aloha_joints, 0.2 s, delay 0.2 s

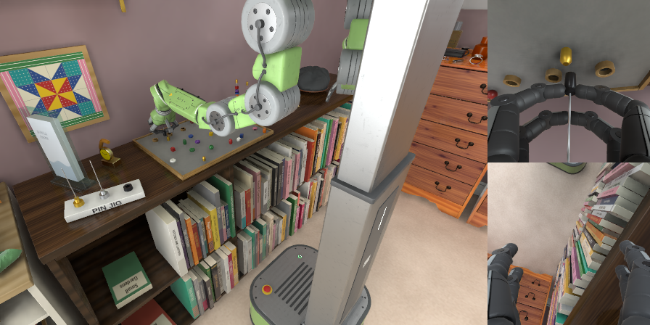R joints 62 -29 79 61 124 143 37, 253 -525 85, 0 0 -100, 91 41 0, 126, tips 18 -74 147, 18 74 147, -18 74 147, -18 -74 147. L joints 6 2 48 47 34 -73 -93, 697 205 49, 60 -15 -79, 25 97 0, 8, tips 18 13 131, 18 -11 131, -18 -6 129, -18 5 130. Torso joints 778. Base. Camera -303 665 549, 61 -57 -55, -69 -72 -3
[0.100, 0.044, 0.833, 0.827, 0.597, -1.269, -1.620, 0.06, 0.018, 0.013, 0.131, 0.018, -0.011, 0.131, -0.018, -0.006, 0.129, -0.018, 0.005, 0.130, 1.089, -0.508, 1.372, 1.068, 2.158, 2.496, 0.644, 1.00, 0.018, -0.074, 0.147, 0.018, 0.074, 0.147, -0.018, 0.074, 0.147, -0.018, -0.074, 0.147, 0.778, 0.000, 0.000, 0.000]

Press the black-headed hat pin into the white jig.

[0.250, -0.161, 0.974, 0.982, 0.735, -1.433, -1.689, 0.00, 0.018, 0.006, 0.126, 0.018, 0.001, 0.125, -0.018, 0.002, 0.124, -0.018, -0.004, 0.124, 1.089, -0.508, 1.372, 1.068, 2.158, 2.496, 0.644, 1.00, 0.018, -0.074, 0.147, 0.018, 0.074, 0.147, -0.018, 0.074, 0.147, -0.018, -0.074, 0.147, 0.778, 0.000, 0.000, 0.000]
